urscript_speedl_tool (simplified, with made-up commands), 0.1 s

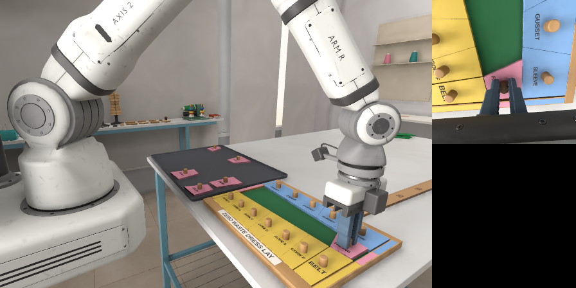R 249 287 386, -1 100 1, 88 0 48, 12. Base. Camera 318, 0 25 97, 100 0 0

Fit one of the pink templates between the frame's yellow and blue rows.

speedl(in_tool([-0.013, -0.004, 0.011, 0.00, 0.00, 0.00]), a=5)
rq_move(254)
set_base([0.000, 0.000, 0.00])
